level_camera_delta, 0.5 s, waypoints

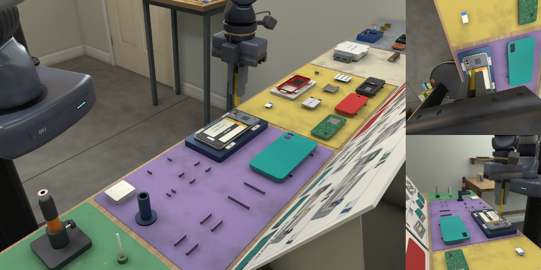R 74 348 714, 0 100 0, 79 0 -61, 11. Base. Camera 449, -1 55 83, 100 1 0

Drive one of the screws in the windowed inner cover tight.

R502500499500366500489 B500500500
